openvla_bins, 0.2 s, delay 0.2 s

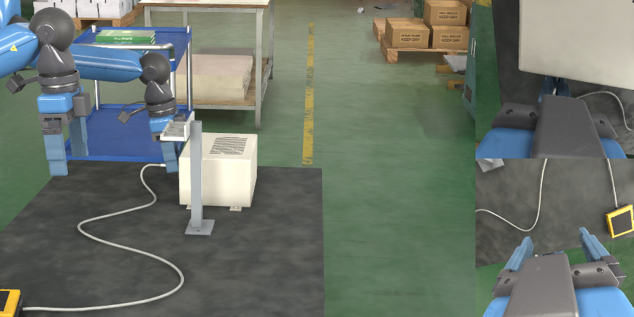R -292 0 1376, 6 95 30, -15 31 -94, 94. L -146 15 1798, 17 94 30, -9 31 -95, 12. Camera 614, 0 -95 -31

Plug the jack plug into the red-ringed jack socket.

128 128 128 128 128 128 255 137 128 128 128 128 128 0
